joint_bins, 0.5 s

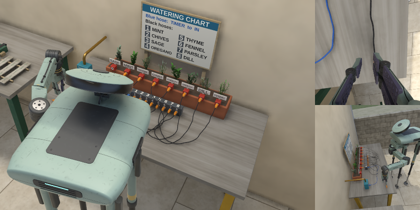R joints -97 101 81 84 -101 -100 -59, 560 452 87, 0 0 -100, -94 34 0, 26. Torso joints 592. Base. Camera -701 -386 1320, 72 14 -67, 25 -97 6

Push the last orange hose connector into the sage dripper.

123 123 133 124 133 132 115 56 128 128 128 128
